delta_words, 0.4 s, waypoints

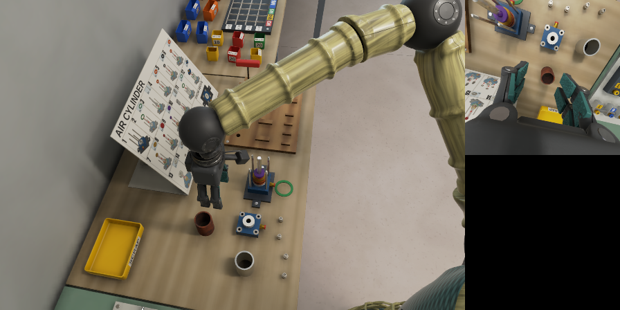R -92 740 406, 0 100 0, -19 0 -98, 62. Base. Camera 921, -5 83 56, 100 7 0

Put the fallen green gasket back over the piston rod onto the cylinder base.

R right 137 away 71 tipaway 0 B500500500
